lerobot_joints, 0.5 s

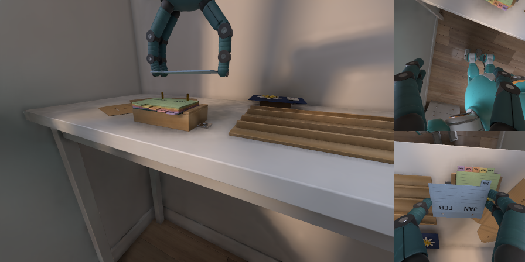R joints 136 28 -84 81 111 -87 -1, 462 96 103, -1 0 -100, 14 99 0, 103, tips 0 -61 146, 12 60 147, -12 58 147. L joints 145 103 -70 141 -43 102 -15, 262 252 204, 0 0 -100, 0 -100 0, 126, tips 0 75 145, 12 -74 147, -12 -74 147. Torso joints 379. Base. Camera 185 20 92, 91 20 -35, 22 -98 0
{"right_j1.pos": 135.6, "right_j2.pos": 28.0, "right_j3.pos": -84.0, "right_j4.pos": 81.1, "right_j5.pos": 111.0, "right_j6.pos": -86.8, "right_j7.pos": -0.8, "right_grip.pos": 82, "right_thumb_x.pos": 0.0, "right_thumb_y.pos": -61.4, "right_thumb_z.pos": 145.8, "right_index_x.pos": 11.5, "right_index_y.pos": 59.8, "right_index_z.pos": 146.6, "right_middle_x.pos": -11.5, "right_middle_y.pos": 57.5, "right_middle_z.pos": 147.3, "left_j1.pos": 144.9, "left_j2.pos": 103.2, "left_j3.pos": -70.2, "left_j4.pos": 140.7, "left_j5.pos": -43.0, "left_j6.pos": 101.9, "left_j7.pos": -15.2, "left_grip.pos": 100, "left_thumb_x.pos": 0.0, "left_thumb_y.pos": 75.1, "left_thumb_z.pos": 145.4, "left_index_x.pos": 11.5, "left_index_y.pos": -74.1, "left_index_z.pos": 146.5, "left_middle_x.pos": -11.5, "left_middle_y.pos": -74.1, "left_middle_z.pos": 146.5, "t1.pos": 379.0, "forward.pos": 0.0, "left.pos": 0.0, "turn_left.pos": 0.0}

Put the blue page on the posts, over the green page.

{"right_j1.pos": 133.9, "right_j2.pos": 19.0, "right_j3.pos": -84.6, "right_j4.pos": 74.0, "right_j5.pos": 108.5, "right_j6.pos": -84.6, "right_j7.pos": 0.1, "right_grip.pos": 70, "right_thumb_x.pos": 0.0, "right_thumb_y.pos": -54.3, "right_thumb_z.pos": 146.8, "right_index_x.pos": 11.5, "right_index_y.pos": 52.8, "right_index_z.pos": 147.6, "right_middle_x.pos": -11.5, "right_middle_y.pos": 53.8, "right_middle_z.pos": 147.9, "left_j1.pos": 144.9, "left_j2.pos": 103.3, "left_j3.pos": -70.2, "left_j4.pos": 140.7, "left_j5.pos": -42.9, "left_j6.pos": 101.9, "left_j7.pos": -15.2, "left_grip.pos": 100, "left_thumb_x.pos": 0.0, "left_thumb_y.pos": 75.1, "left_thumb_z.pos": 145.4, "left_index_x.pos": 11.5, "left_index_y.pos": -74.1, "left_index_z.pos": 146.5, "left_middle_x.pos": -11.5, "left_middle_y.pos": -74.1, "left_middle_z.pos": 146.5, "t1.pos": 379.0, "forward.pos": -0.1, "left.pos": -0.1, "turn_left.pos": 0.0}
